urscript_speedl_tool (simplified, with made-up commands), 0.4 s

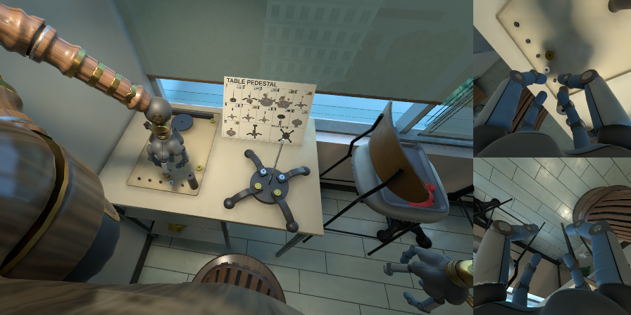R 557 769 31, 0 100 0, -95 0 31, 80, tips 0 -50 179, 50 0 179, 0 50 179, -50 0 179. L -274 712 430, -13 99 -8, -5 8 100, 38, tips 0 29 179, 29 0 179, 0 -29 179, -29 0 179. Base. Camera 1702, 0 84 55, 100 0 0

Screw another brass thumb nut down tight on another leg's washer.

right: speedl(in_tool([0.001, 0.004, -0.002, 0.01, 0.00, 0.00]), a=5)
right: rq_move(151)
right: set_thumb([0.000, 0.000, 0.000])
right: set_index([0.000, 0.000, 0.000])
right: set_middle([0.000, 0.000, 0.000])
right: set_ring([0.000, 0.000, 0.000])
left: speedl(in_tool([0.096, 0.045, 0.128, 0.08, -0.01, 0.19]), a=5)
left: rq_move(205)
left: set_thumb([0.000, 0.000, 0.000])
left: set_index([0.000, 0.000, 0.000])
left: set_middle([0.000, 0.000, 0.000])
left: set_ring([0.000, 0.000, 0.000])
set_base([0.000, 0.000, 0.000])
